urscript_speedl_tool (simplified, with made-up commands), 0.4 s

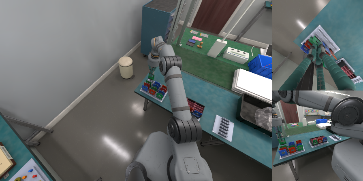R 137 680 600, 0 100 1, 56 -1 83, 5. Base. Camera 1585, 0 84 54, 100 0 0

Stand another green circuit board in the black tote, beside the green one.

speedl(in_tool([-0.197, -0.036, -0.066, 0.00, 0.00, 0.00]), a=5)
rq_move(255)
set_base([0.000, 0.000, 0.000])
